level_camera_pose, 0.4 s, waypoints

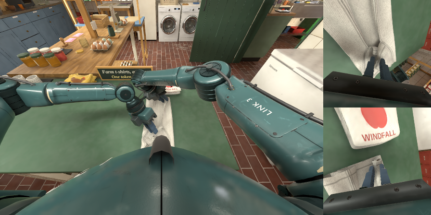R 17 450 439, 54 82 18, 84 -54 -6, 16. L -38 435 232, 43 87 -26, 72 -50 -48, 16. Base. Head 0 50. Camera 477, 0 77 64, 100 0 0
R504613360554582518584446494016 L491609308543587474572450452016 B500500500 E500500

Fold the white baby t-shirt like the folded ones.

R497609359 L484604309
